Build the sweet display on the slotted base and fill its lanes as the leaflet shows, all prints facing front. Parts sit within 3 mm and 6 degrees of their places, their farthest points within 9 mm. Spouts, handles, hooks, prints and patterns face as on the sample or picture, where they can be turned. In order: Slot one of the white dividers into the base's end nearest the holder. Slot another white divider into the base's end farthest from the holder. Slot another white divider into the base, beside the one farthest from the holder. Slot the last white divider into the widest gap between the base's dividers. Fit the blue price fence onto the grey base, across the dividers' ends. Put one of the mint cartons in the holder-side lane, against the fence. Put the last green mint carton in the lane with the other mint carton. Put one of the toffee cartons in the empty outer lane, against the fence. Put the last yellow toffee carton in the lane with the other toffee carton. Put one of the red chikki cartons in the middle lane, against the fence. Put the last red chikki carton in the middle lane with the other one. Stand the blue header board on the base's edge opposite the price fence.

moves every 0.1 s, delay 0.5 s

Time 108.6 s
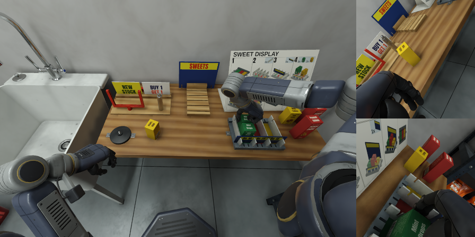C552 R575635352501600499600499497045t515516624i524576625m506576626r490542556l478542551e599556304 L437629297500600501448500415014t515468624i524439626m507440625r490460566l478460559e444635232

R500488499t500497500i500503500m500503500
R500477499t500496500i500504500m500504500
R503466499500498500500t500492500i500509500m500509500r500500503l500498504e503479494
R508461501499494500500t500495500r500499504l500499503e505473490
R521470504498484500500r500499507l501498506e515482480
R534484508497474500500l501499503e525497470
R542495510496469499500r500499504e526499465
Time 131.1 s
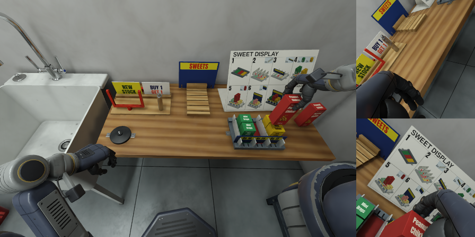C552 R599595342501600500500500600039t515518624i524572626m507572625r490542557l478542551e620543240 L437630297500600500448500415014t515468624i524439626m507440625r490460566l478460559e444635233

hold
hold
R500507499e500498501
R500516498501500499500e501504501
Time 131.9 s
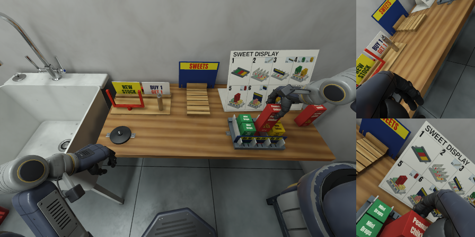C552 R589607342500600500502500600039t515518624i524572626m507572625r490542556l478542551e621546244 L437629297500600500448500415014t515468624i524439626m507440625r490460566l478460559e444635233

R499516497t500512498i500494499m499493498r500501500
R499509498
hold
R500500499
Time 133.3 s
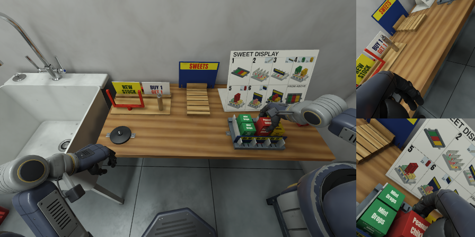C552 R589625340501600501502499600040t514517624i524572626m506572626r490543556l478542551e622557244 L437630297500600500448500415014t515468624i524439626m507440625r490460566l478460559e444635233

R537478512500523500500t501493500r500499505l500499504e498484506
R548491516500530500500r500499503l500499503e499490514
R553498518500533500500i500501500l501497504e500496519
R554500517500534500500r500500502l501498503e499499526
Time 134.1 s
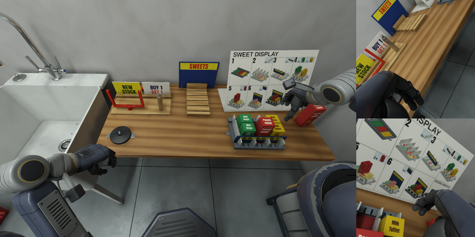C552 R608611346500600500542500591071t515504624i523590626m506590626r490541561l478540555e621546247 L437630297500600500448500415014t515468624i524439626m507440625r490460566l478460559e444635233

R548503516500530499500r500500502
R541506513500527499500
R529509508500519499500
R517510504500511499500
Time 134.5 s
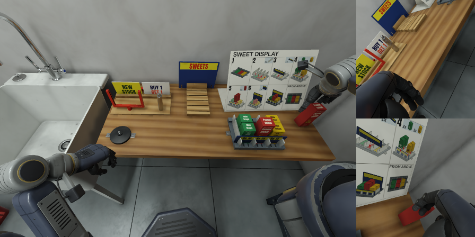C552 R632611354500600499582501558071t515504624i524590626m506590626r490540564l479539559e620546259 L437629297500600500448500415014t515468624i524439626m507440625r490460566l478460559e444635233

R507506501
hold
hold
hold
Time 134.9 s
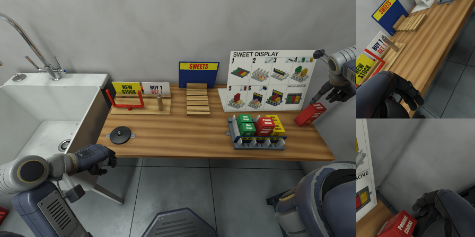C552 R652614361499600500598501518071t515504624i524590626m506590626r490540566l479539560e617551276 L437630297500600500448500415014t515468624i524439626m507440625r490460566l478460559e444635232

R499506499t500504500i500498500m500496500
R498513499500499500500t500505500m500495500
R498518498i500498500m500495500
R499519498500499500500t500504500i500497500m500495500e499506501
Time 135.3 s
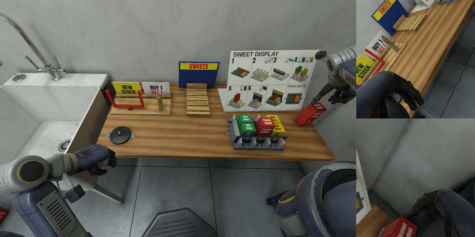C552 R656616362500600500599500511071t515504624i524590626m506590626r490540566l479539560e615554281 L437630297500600500448500415014t515468624i524439626m507440625r490460566l478460559e444635232

R499516498t500504500m500495500e500506502 Le499500501
R499511499t500504500i500497500m500495500e500508501
R500506499t500504500i500497500m500494500e500504501 Le502497499
R499502499t500504500i500497500m500494500
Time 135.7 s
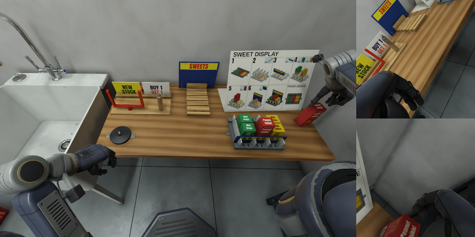C552 R655620362500600500599500512065t515507624i524589626m506586626r490540566l479539560e615555281 L437630297500600500448500415014t515468624i524439626m507440625r490460566l478460559e444635232

Rt499504500i500497500m500494500
Rt499504500i500496500m500498500
Rt500499500i500496500m500500499
Ri500496500
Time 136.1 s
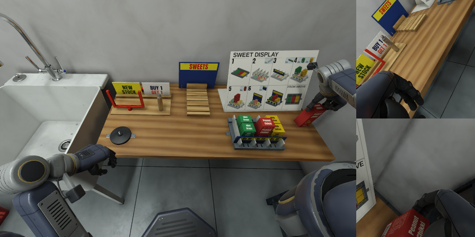C552 R655627361500600499599500513057t515511624i524586626m506581626r490540566l479539560e615559281 L437630297500600500448500415014t515468624i524439626m507440625r490460566l478460559e444635232

Ri500494500
Re502511497
Ri500494499e501523496
Rt500503500i500498499e501531495
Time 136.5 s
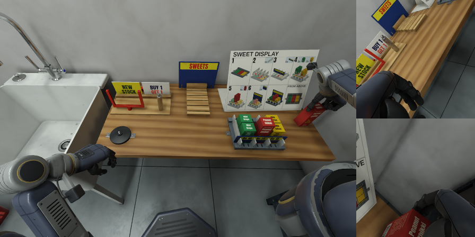C552 R655627361500600500599500513050t515514625i523581626m506577626r490540566l479539560e615558281 L437630297500600500448500415014t515468624i524439626m507440625r490460566l478460559e444635232

Rt500508499i500497499m500497499r500500499l500500499e499528497 Le499499500
Rt501513498i500496499m500495499r500500497l501500497e496527499
Ri499494499e495525500
Rt501512499i499492499m500494499r500500497l501501497e493526501
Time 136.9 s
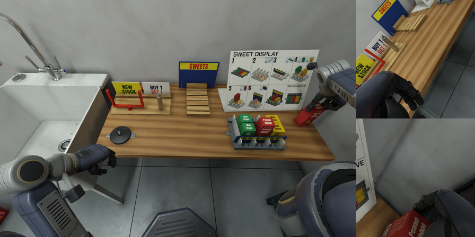C552 R655627361500600500599500513049t515512625i524576626m506577625r490540566l479539560e615559281 L437630297500600500448500415014t515468624i524439626m507440625r490460566l478460559e444635232

Rr500500497l501500497e492524503
Re491522504
Rr500500497l500500498e490521505
Re488521506
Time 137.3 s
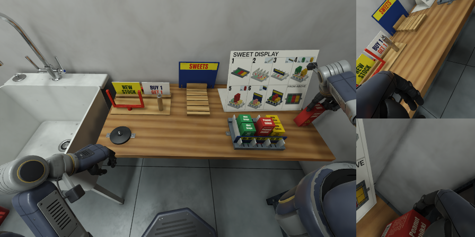C552 R655627361500600500599500513046t515515624i524576625m506576625r490540564l479539558e615572279 L436630297500600500448500415014t515468624i524439626m507440625r490460566l478460559e444635232

Rr500501497l500500498e486521507
Re486519508
Rl500501498e485517509
Rr499501498e484516509
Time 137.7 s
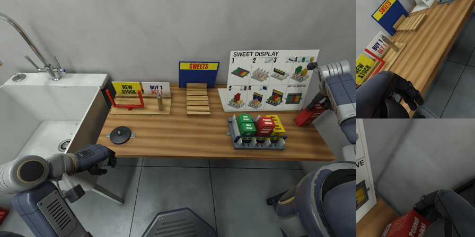C552 R655627361500600500599500513045t515515624i524575625m506575625r490540561l479539555e612583280 L437630297500600500448500415014t515468624i524439626m507440625r490460566l478460559e444635232

Re484514509
Re483513511
Rr500502499l500501499e483511511
Re483509512
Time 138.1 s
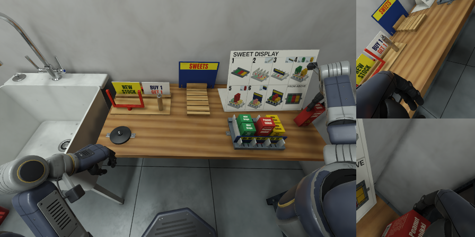C552 R655627361500600500599500513045t515515624i524575625m506575625r491541558l479539553e606592283 L437630297500600500448500415014t515468624i524439626m507440625r490460566l478460559e444635232

R499499499e482508512
Re482507513
Re482505513
Re482503513
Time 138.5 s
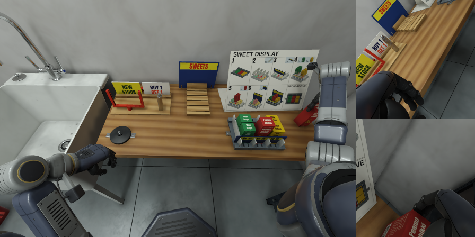C552 R655627361500600500599500513045t515515624i524575625m506575625r490541556l478540552e599598288 L437630297500600500448500415014t515468624i524439626m507440625r490460566l478460559e444635232

Re481502513
Re481500514
Re482499514
Re483497514
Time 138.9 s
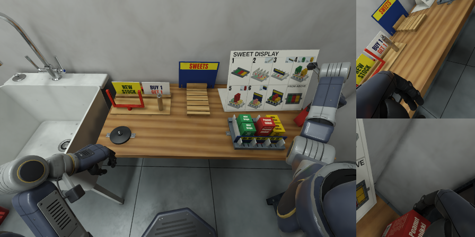C552 R655627361500600500599500513045t515515624i524575625m506575625r490543556l478541551e592602293 L437629297500600500448500415014t515468624i524439626m507440625r490460566l478460559e444635232

Re485497511
R499500499
hold
hold
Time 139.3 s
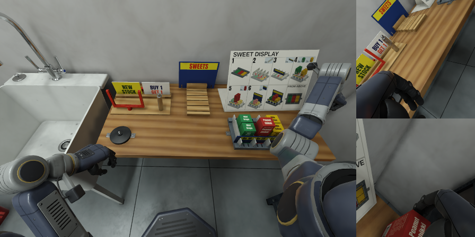C552 R656627361500600500599500513045t515515624i524575625m506575625r490543556l478541551e584603299 L437630297500600500448500415014t515468624i524439626m507440625r490460566l478460559e444635232

R499500499
hold
R497496499
R492487498
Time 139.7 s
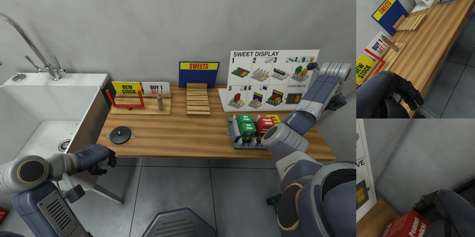C552 R656627361500600500599500513045t515515624i524575625m506575625r490543556l478541551e578602304 L437629297500600500448500415014t515468624i524439626m507440625r490460566l478460559e444635232

R483475497501501500500
R469466494501502500500
R456463493500503500500
R450464492499504500500
R448465492499504500500
R447468492500504500500e475498509
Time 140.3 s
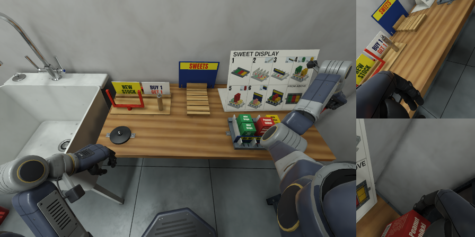C552 R653624361500600500599500513045t515515624i524575625m506575625r490543556l478541551e577602304 L437629297500600500448500415014t515468624i524439626m507440625r490460566l478460559e444635232

R446470492500504500500e471496510
R444471491499504501500e462492513
R444473491499504501500e452488514
R444476491499504500500e445485511
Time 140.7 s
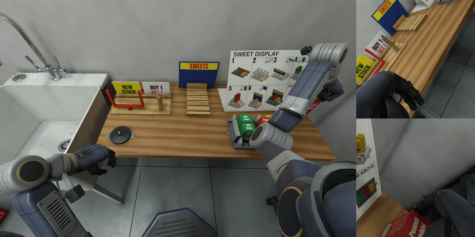C552 R637610359500600500600500509045t515515624i524575625m506575625r490543556l478541551e570604306 L437629297500600500448500415014t515468624i524439626m507440625r490460566l478460559e444635232

R449482492499503500500e447486506
R463493494499502500500e459492500
R479500496500502501500e475497497
R492501498e489498498
